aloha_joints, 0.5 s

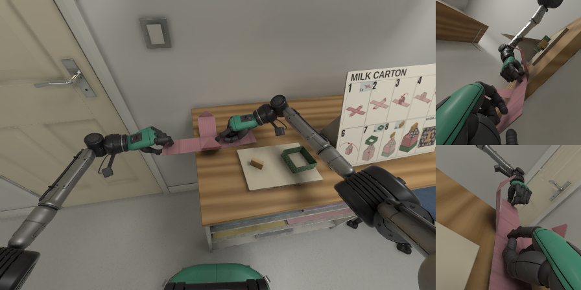R joints 55 23 -40 61 95 -76 -77, 568 -68 -11, 1 30 -95, -1 95 30, 0, tips 32 78 94, 29 110 121, 5 40 64, -10 38 59, -22 37 55. L joints 28 35 -17 77 115 -67 -96, 540 171 -7, 31 -59 -75, -9 76 -64, 14, tips 17 -27 107, 18 -67 108, 6 -44 74, -10 -40 66, -21 -39 59. Torso joints 240. Base. Head -2 41. Camera 138 -3 450, 67 -2 -74, -3 -100 0
[0.483, 0.615, -0.290, 1.338, 2.006, -1.176, -1.672, 0.14, 0.017, -0.027, 0.107, 0.018, -0.067, 0.108, 0.006, -0.044, 0.074, -0.010, -0.040, 0.066, -0.021, -0.039, 0.059, 0.961, 0.394, -0.692, 1.063, 1.654, -1.332, -1.345, 0.00, 0.032, 0.078, 0.094, 0.029, 0.110, 0.121, 0.005, 0.040, 0.064, -0.010, 0.038, 0.059, -0.022, 0.037, 0.055, 0.240, 0.000, 0.000, 0.000, -0.030, 0.709]

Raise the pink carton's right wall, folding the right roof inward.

[0.487, 0.613, -0.292, 1.330, 2.006, -1.179, -1.673, 0.05, 0.017, -0.032, 0.107, 0.018, -0.059, 0.108, 0.006, -0.044, 0.073, -0.010, -0.040, 0.066, -0.021, -0.039, 0.059, 0.964, 0.391, -0.709, 1.058, 1.630, -1.324, -1.340, 0.00, 0.032, 0.078, 0.095, 0.027, 0.099, 0.125, 0.005, 0.040, 0.064, -0.010, 0.038, 0.059, -0.022, 0.037, 0.055, 0.240, 0.000, 0.000, 0.000, -0.033, 0.709]
